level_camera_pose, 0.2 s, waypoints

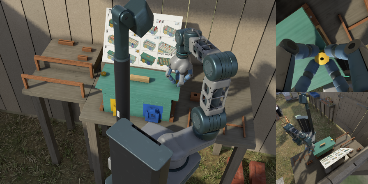R 219 1015 1103, 0 100 0, 5 0 -100, 22, tips 0 -20 156, 20 0 157, 0 21 157, -21 0 156. Base. Camera 1223, 1 70 71, 100 -2 0
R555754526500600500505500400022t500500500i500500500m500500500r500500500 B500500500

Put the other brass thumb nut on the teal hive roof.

R555755526500600500505500400008t500510495i484500492m500483492r516500492
